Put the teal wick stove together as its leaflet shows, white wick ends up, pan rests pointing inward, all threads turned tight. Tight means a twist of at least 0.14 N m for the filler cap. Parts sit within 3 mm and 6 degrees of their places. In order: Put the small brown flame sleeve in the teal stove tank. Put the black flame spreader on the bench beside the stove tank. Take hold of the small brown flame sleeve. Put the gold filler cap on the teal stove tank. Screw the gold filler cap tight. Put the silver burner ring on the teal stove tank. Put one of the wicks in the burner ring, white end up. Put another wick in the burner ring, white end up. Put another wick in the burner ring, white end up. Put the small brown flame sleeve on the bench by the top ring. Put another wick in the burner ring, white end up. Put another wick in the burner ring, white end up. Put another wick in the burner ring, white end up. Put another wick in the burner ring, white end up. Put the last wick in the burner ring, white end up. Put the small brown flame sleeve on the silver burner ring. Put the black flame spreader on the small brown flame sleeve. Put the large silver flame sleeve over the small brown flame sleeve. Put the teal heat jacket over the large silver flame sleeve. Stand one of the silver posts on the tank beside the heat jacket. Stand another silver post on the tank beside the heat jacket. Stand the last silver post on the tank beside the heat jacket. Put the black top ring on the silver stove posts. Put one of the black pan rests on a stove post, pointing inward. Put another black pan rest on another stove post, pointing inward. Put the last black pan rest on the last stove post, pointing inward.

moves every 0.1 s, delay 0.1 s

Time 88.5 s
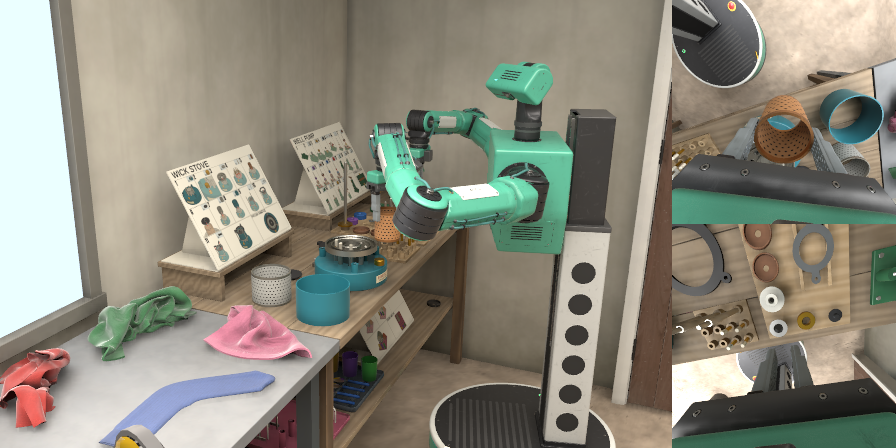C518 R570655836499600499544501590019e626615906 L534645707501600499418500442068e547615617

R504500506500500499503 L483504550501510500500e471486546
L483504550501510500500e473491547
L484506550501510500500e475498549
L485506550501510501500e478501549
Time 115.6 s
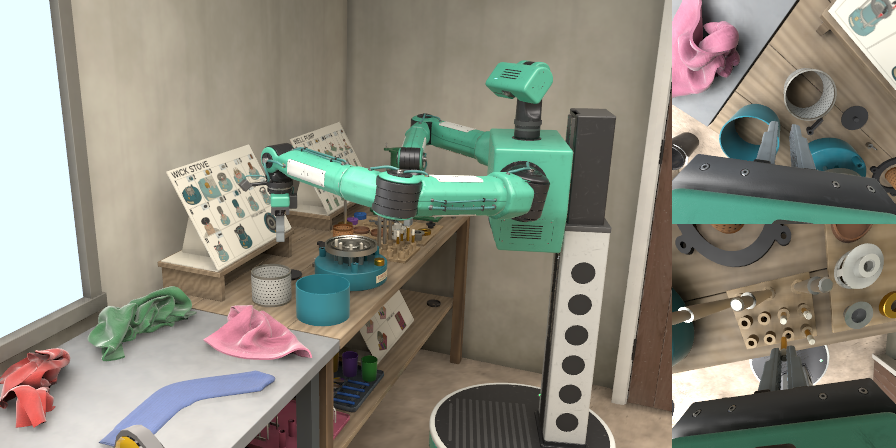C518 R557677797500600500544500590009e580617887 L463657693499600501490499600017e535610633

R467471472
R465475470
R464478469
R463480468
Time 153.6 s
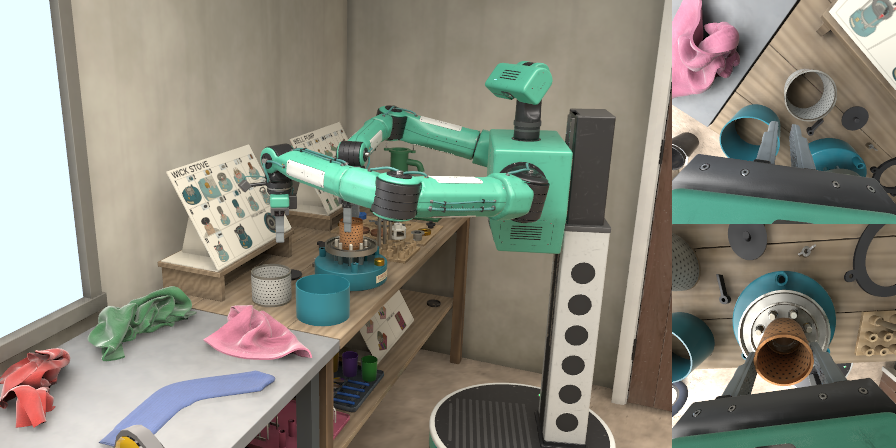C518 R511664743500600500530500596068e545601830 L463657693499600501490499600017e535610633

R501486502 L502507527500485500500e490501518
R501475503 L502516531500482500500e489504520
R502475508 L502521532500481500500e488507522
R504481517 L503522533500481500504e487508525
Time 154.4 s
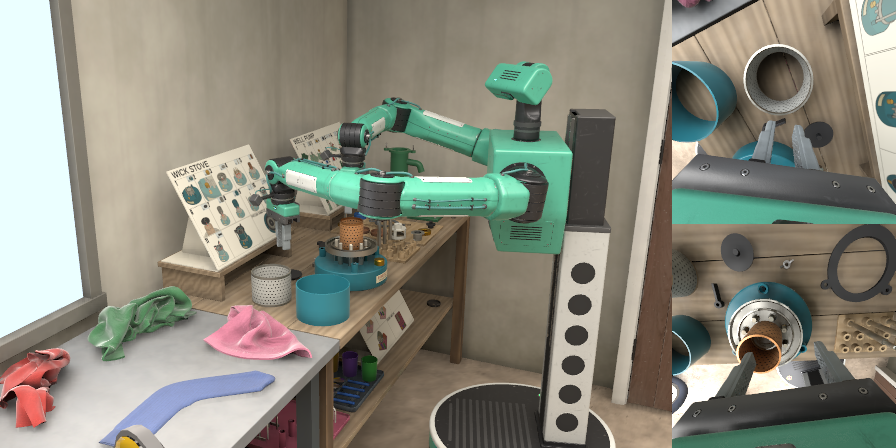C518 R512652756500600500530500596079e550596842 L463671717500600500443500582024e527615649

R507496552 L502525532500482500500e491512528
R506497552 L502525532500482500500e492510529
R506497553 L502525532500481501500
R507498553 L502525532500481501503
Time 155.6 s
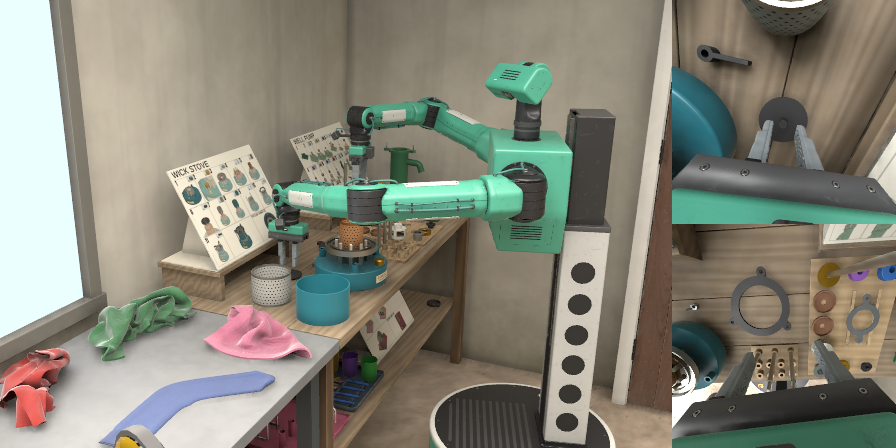C518 R520650825500600499529501596079e587603890 L464695746500600500407500536030e520626673

R507502551e527509516
R507502549
R506502544501500500500
R505503536
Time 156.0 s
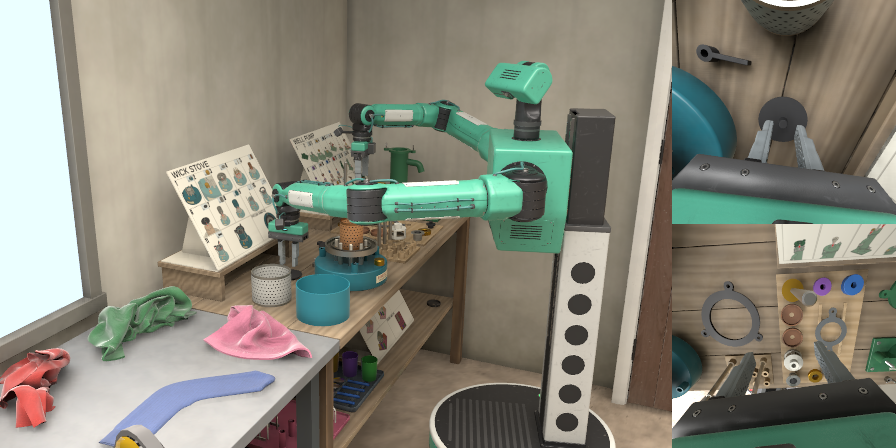C518 R522652848500600499529501596079e600607898 L464695747500600500407500537030e520626673

R503502520
hold
hold
R501498498
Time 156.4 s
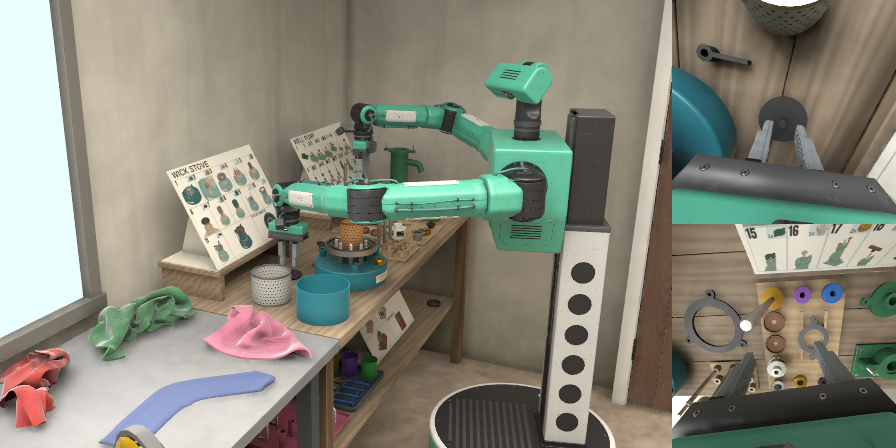C518 R523653858500600499529501596079e605609900 L464695747500600500407500537030e520626673

hold
hold
R501498498 L501498499
R501498497 L501498498
hold
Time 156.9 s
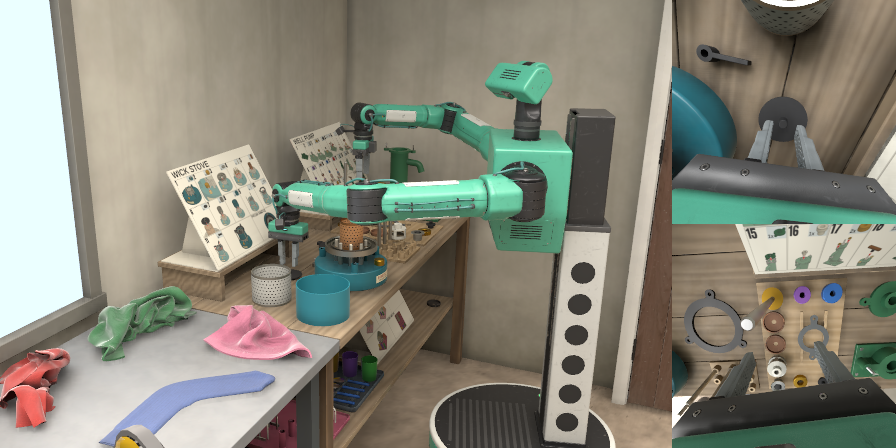C518 R523653858500600500530500596079e605609900 L464695747500600500407500537030e520626673

hold
hold
L502505500
L502511500
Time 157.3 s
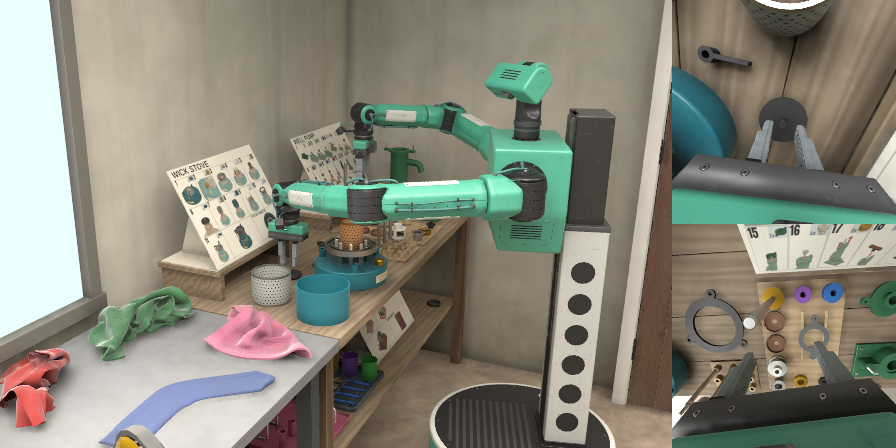C518 R523653858500600500529500596079e605609900 L464695746500600500407500537030e520626673

L502515500501500500500
L502515500
L501509499
L501502499500500500500
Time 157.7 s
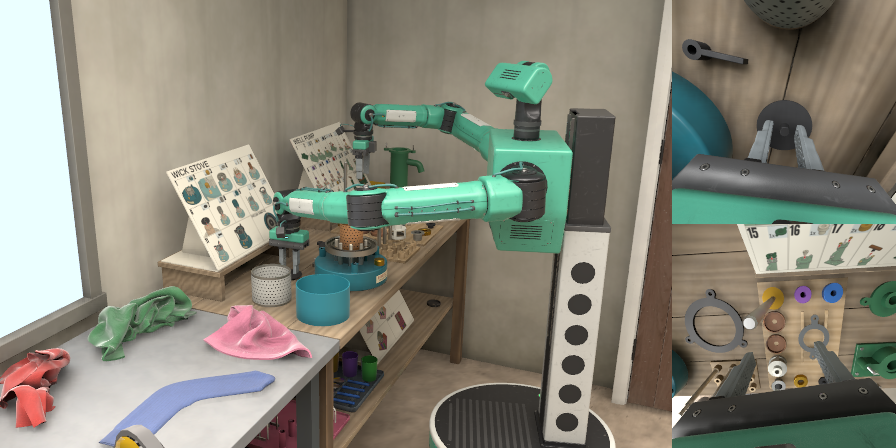C518 R523653858500600500529500596079e605609900 L465701747500600501407500536030e521629673

hold
L501499499500500500470
hold
hold
hold
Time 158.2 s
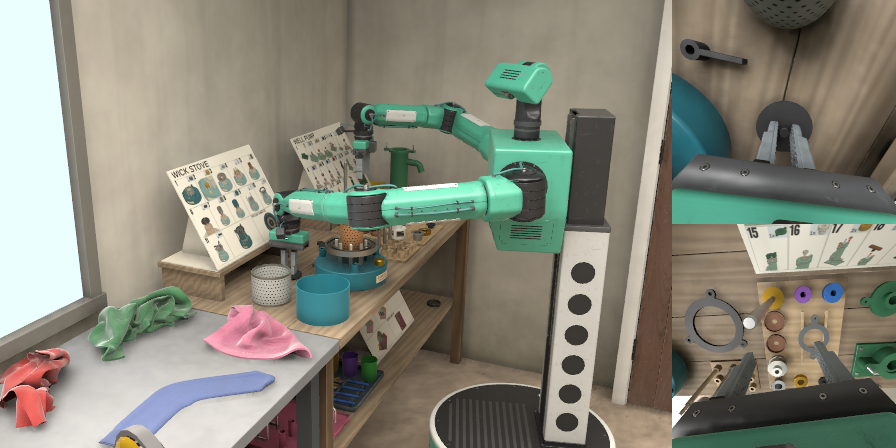C518 R523653858500600500529500596079e605609900 L465701747500600501407500536013e521630673

hold
hold
L502484499e499489502
L503468499
L504455499
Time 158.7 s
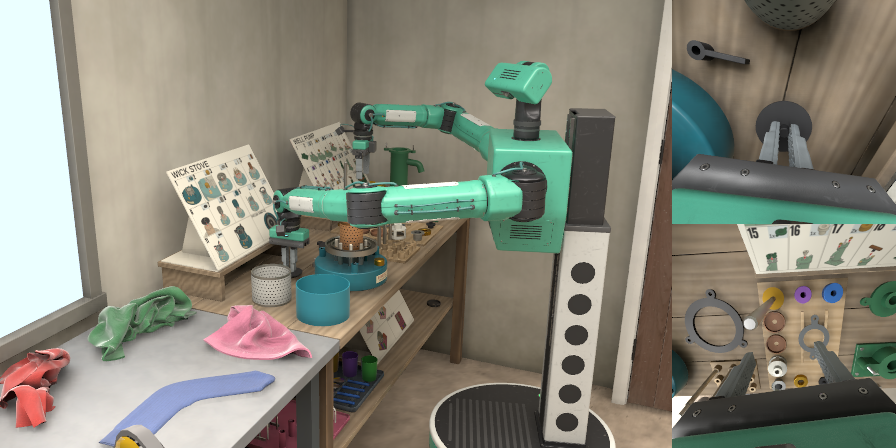C518 R523653858500600500529500596079e605609900 L465697747500600501407500537013e520628673

L507451498
L511449498
L516451498e503474493
L520452497
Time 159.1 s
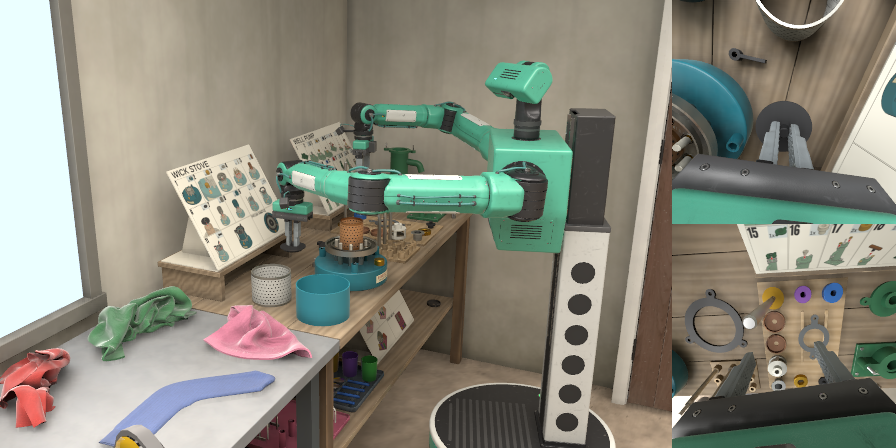C518 R523653858500600500530500596079e605609900 L469676747500600501407500537013e521618669

L524453497
L530458497
L535463496
L540469495e506482487
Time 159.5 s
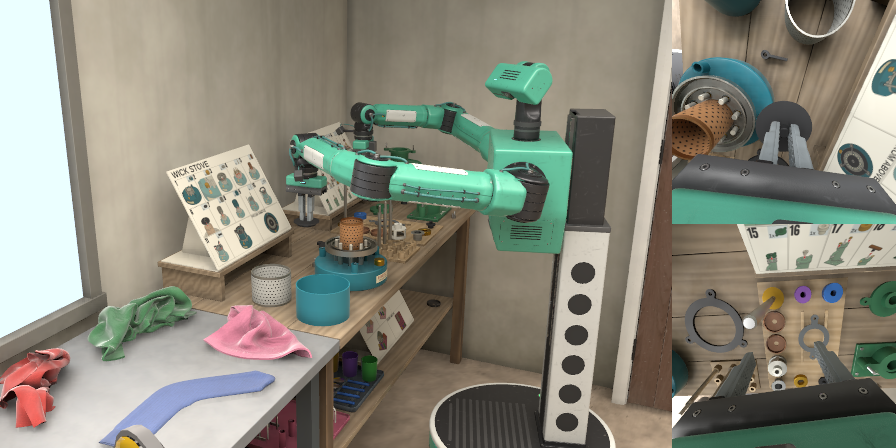C518 R523653858500600500530500596079e605609900 L480657746499600501407499537013e523607664

L544476495e507484485
L549486495e506490486
L549497495e505496486
L544506495
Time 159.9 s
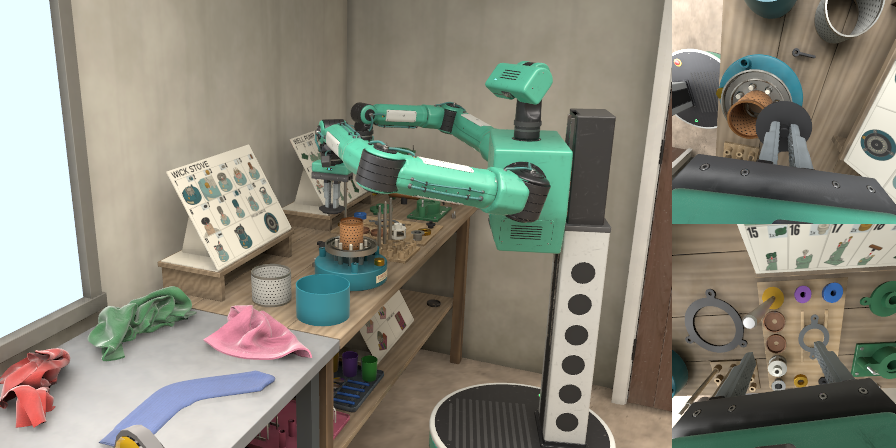C518 R523653858500600500530500596079e605609900 L499649744499600500407499537013e527601656

L535510496499500500500
L520508497
L508503499500500499500
L502500499
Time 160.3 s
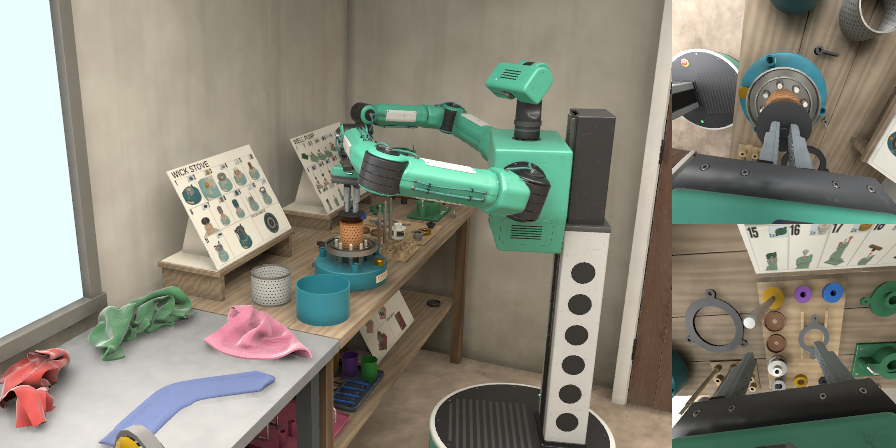C518 R523653858500600500529500596079e605609900 L511652743499600499407499537013e528601652

hold
hold
hold
L500501499
L500503499
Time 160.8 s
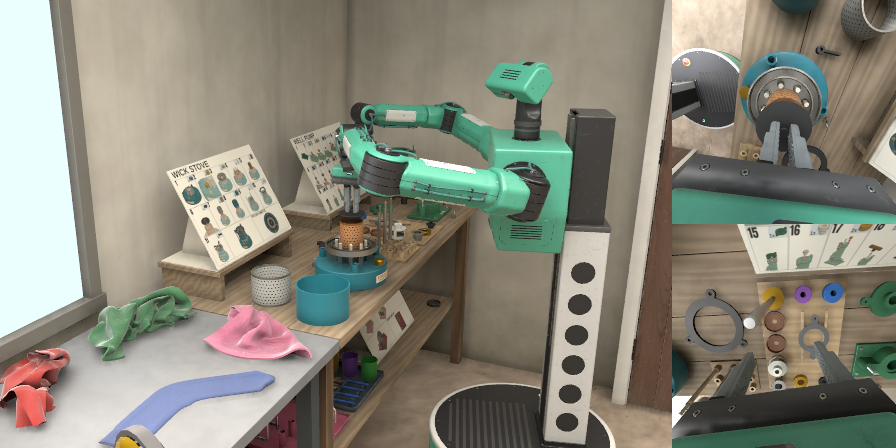C518 R523653858500600500529500596079e605609900 L511652743500600500407500537013e528601652

L500504499
L501505499501500501500
L501506499
L501506498
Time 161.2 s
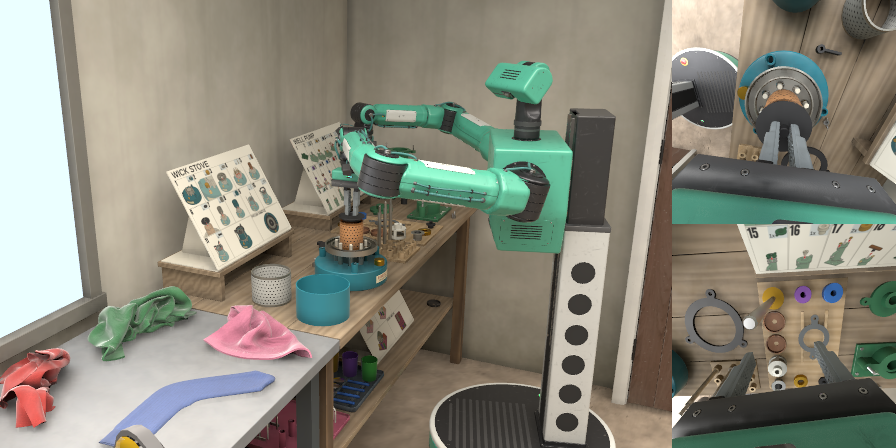C518 R523653858500600500529500596079e605609900 L511654743499600500407499537013e528602651

L500505498
L500505499
hold
hold
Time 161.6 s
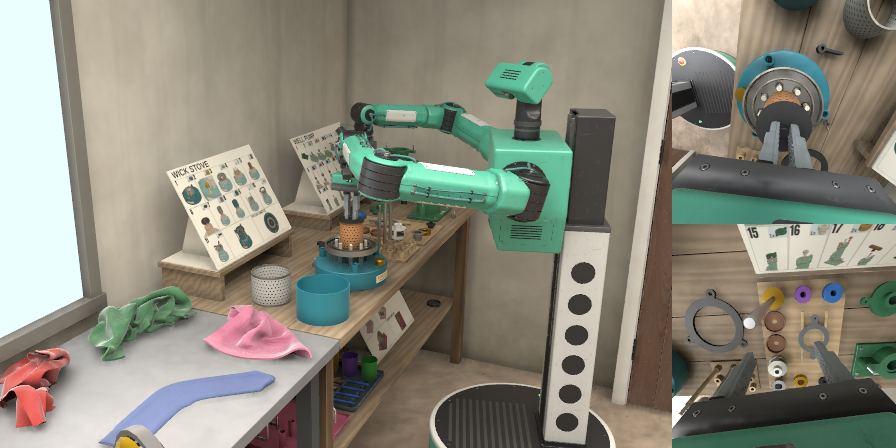C518 R523653858500600500530500596079e605609900 L511657743499600500407499537013e528604651

L501500499500500500511
hold
hold
hold
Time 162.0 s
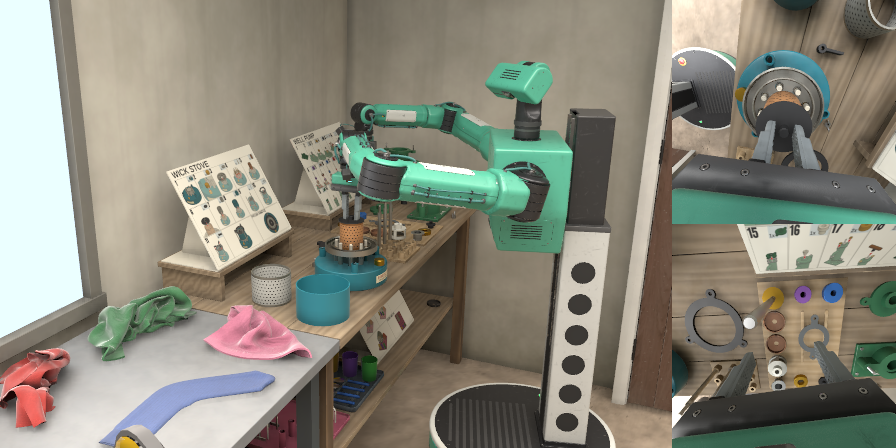C518 R523653858500600500530500596079e605609900 L511657743499600500407499537024e528604651

L501498499
L498489496
L493481491
L484484482e505494491
L474492473e507499483
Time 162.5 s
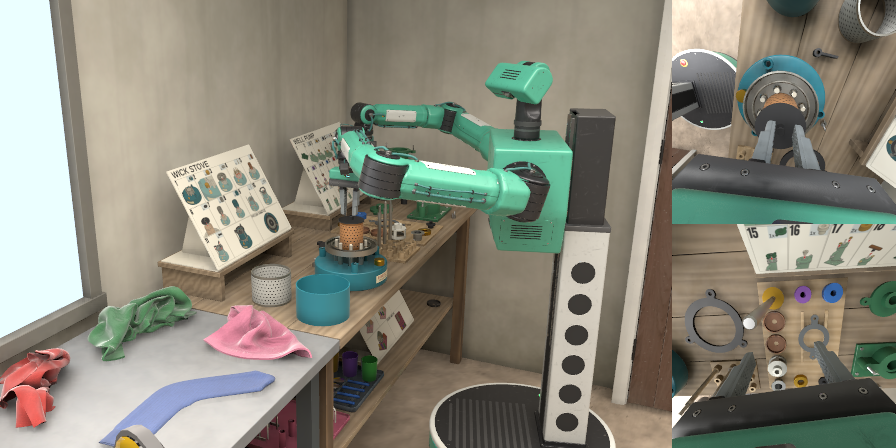C518 R523653858500600500529500596079e605609900 L508652740499600500407499537024e528603650

L467502466e506507482
L464511462500500500497e506512480
L464518462e505514483
L465521463e504514486
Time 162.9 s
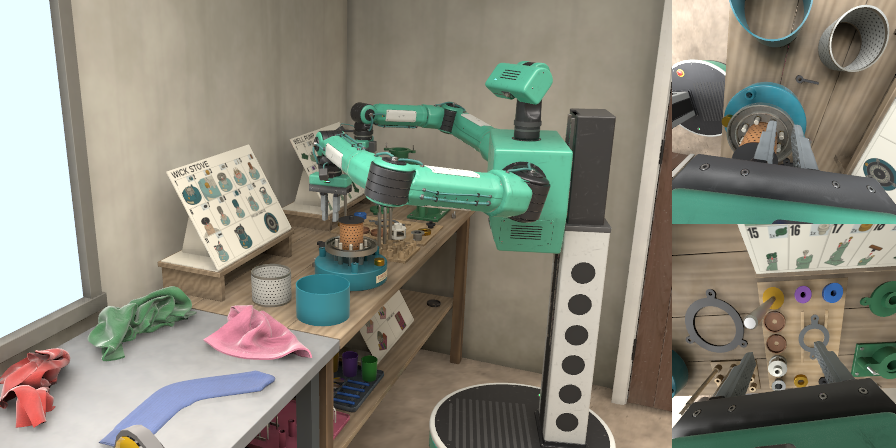C518 R523652858500600500529500596079e605609900 L494655726500600501407499537021e531604642

L466525465499500500500e503515489
L467527467e501516493
L469530468e501516494
L470532469
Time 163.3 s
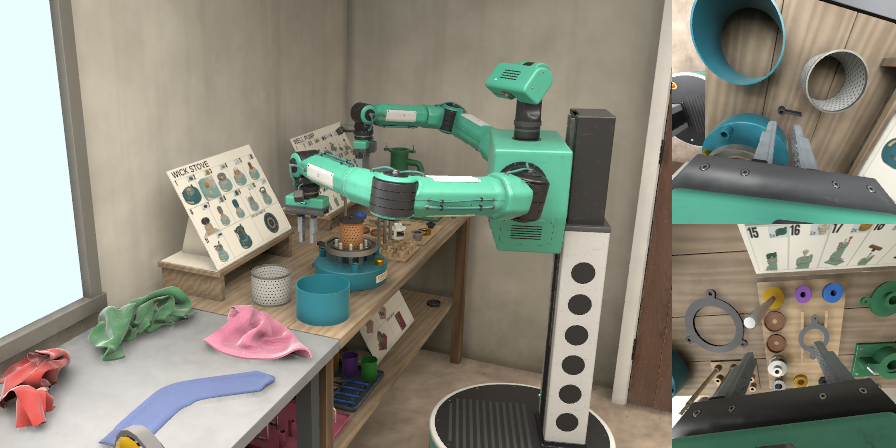C518 R523652858500600500530500596079e605609900 L479666711500600500407500537021e533611636

L474531473
L480526478
L489514487
L497504496
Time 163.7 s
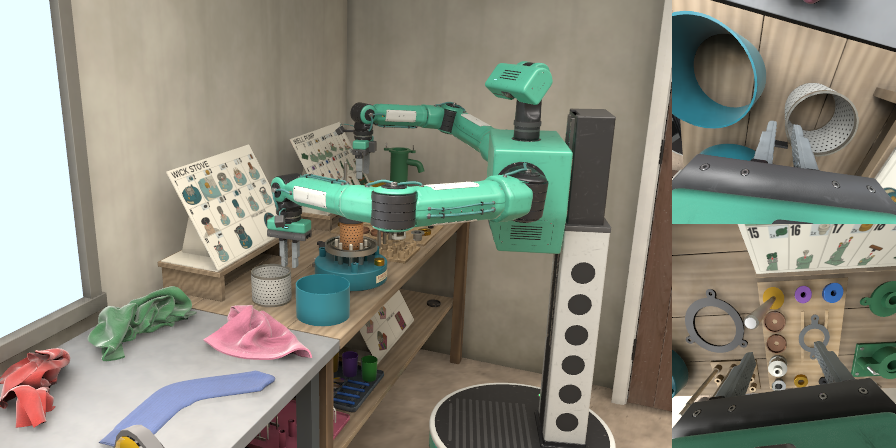C518 R523652858500600500530500596079e605609900 L468679700500600500407500537021e534618634

hold
hold
hold
hold
L501506501
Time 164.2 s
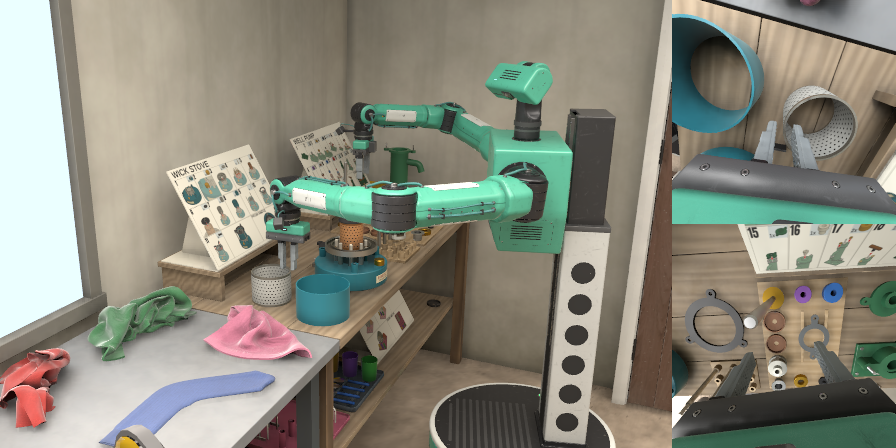C518 R523652858500600500530500596079e605609900 L468679700500600500407500537021e534618634

L501514502501500500500
L500518501
L500517500
L501511500
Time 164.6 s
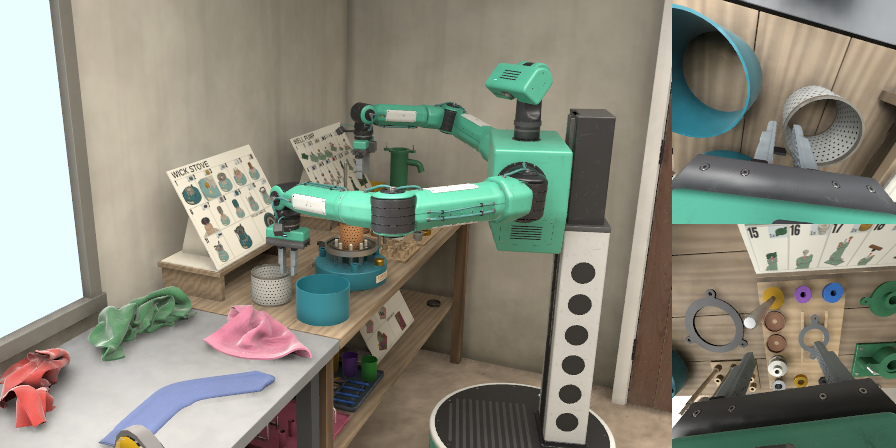C518 R523653858500600500530500596079e605609900 L467685700500600500407500536021e533621634

hold
hold
L501499499500500500479
hold
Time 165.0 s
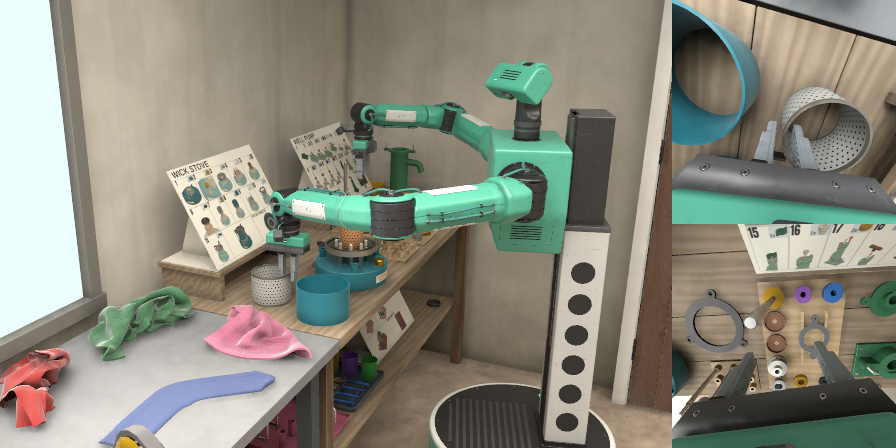C518 R523652858500600500529500596079e605609900 L467688700500600501407500536021e533622634

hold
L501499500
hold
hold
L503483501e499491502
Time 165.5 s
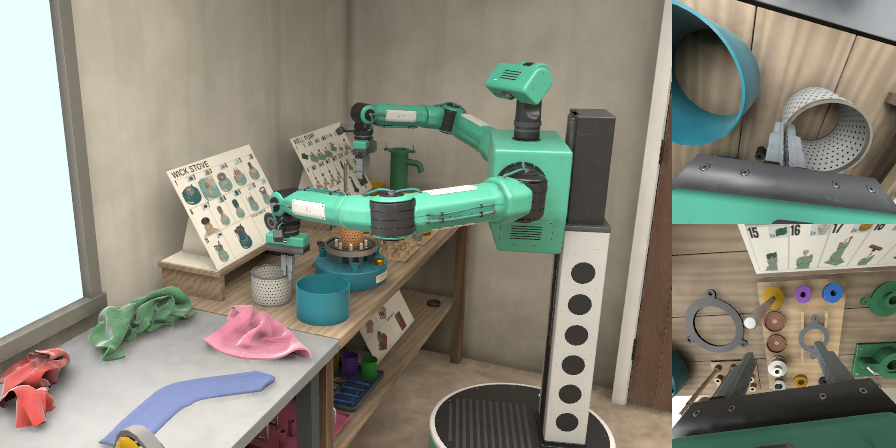C518 R523652858500600500529500596079e605609900 L467688700500600500407500536003e533622634

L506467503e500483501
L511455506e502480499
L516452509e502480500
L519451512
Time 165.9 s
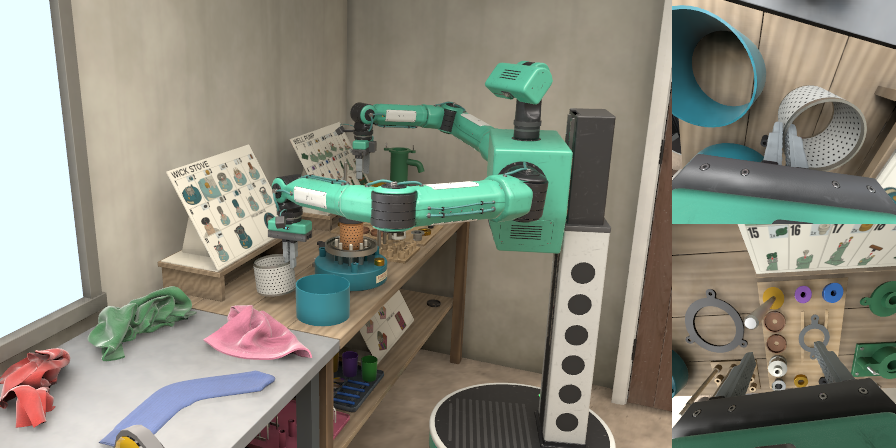C518 R523653858500600500529500596079e605609900 L470676702500600500407500537008e534616634

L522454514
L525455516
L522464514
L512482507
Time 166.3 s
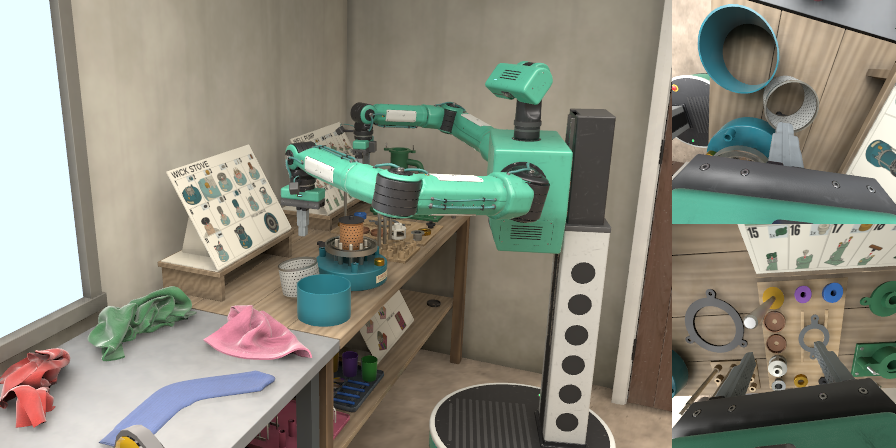C518 R523652858500600500530500596079e605609900 L479656708500600500407499537000e535608634

L504496501
hold
L499501499500500500510
L494505499502500499507
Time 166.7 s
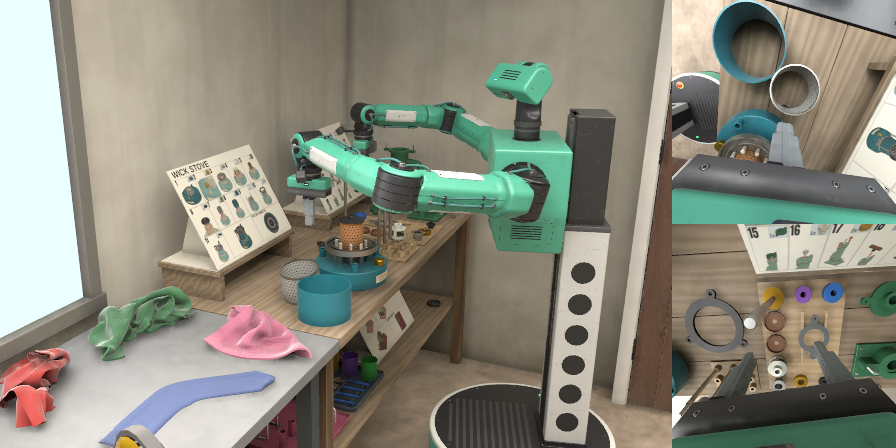C518 R523653858500600500529500596079e605609900 L482651710500600500407500537000e535606634

L488512498504500498500
L481523498505500497505
L476531497506500497511
L474535497506500496500
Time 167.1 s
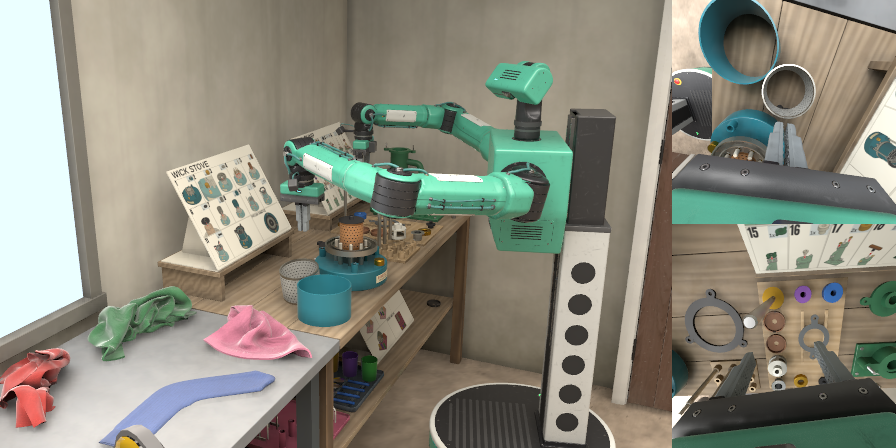C518 R523652858500600500530500596079e605609900 L476657709503600505407501537006e534610635

L474534497506500496505e493519511
L476529498506500497500
L481521498505500498500
L490511498503500499500
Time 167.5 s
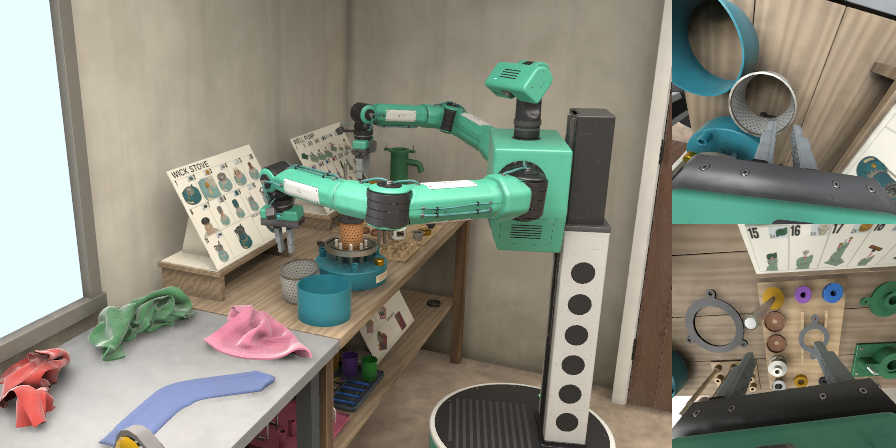C518 R523652858500600500529500596079e605608900 L465672709509599515407503537020e530618640

hold
hold
hold
L501505501
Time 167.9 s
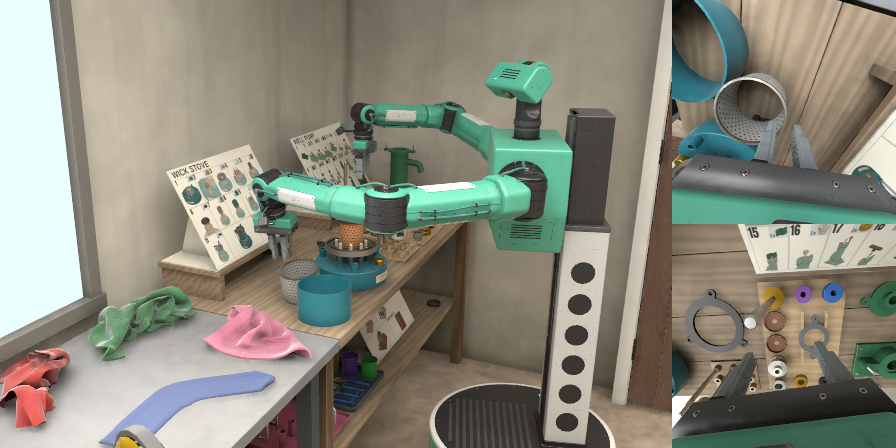C518 R523652858500600500529500596079e605608900 L462675708510598517407503537020e530621641

L501512502
L502516503
L502516503
L503516503
